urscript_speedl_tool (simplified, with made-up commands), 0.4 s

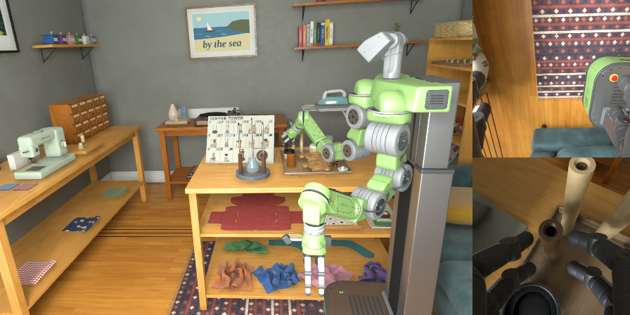R 292 598 2118, -30 73 61, 90 0 44, 33, tips 18 -25 146, 18 25 147, -18 25 147, -18 -25 146. L 197 670 892, -1 100 0, 14 0 99, 126, tips 18 74 147, 18 -74 147, -18 -74 147, -18 74 147. Base. Camera 685, -2 31 95, 100 5 0

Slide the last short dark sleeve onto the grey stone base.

right: speedl(in_tool([0.000, 0.003, 0.001, 0.00, 0.00, 0.00]), a=5)
right: rq_move(209)
right: set_thumb([0.000, 0.021, 0.001])
right: set_index([0.000, -0.022, 0.000])
right: set_middle([0.000, -0.020, 0.000])
right: set_ring([0.000, 0.018, 0.000])
left: speedl(in_tool([0.000, 0.000, 0.000, 0.00, 0.00, 0.00]), a=5)
left: rq_move(0)
left: set_thumb([0.000, 0.000, 0.000])
left: set_index([0.000, 0.000, 0.000])
left: set_middle([0.000, 0.000, 0.000])
left: set_ring([0.000, 0.000, 0.000])
set_base([0.000, 0.000, 0.000])
